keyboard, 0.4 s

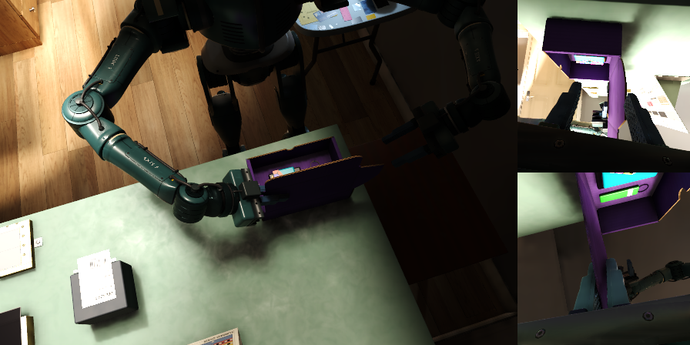R 4 793 285, 83 50 25, -28 -1 96, 9. L 258 794 383, -79 58 -22, 18 -14 -97, 54. Base. Camera 1259, -5 92 39, 100 6 0

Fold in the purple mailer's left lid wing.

R> x9 L> d12 r4 s57 i5 q11 j7
